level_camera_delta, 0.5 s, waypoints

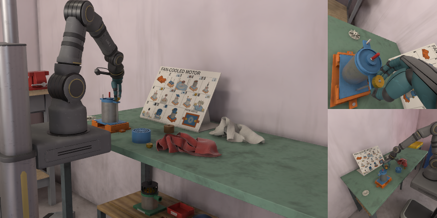R -211 307 1772, 0 100 -3, 9 3 100, 28, tips 12 19 104, 20 60 105, 6 59 105. Base. Camera 463, 0 20 98, 100 -1 0

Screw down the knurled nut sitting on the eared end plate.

R500498502501384502499t500501500i500499500m500500500 B500500500
